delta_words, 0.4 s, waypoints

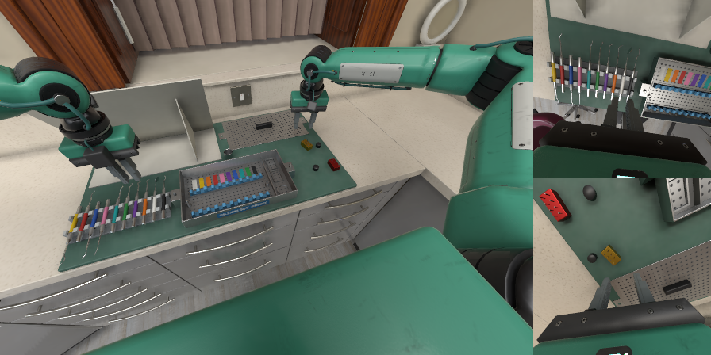R 132 409 579, -1 99 12, -100 0 -5, 42. L -321 346 286, 0 100 0, 95 0 31, 15. Base. Camera 501, 0 77 63, 100 0 0

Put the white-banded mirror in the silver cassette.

R left 1 near 1 tipaway 0 L right 1 down 95 near 3 tipaway 0 B500500500
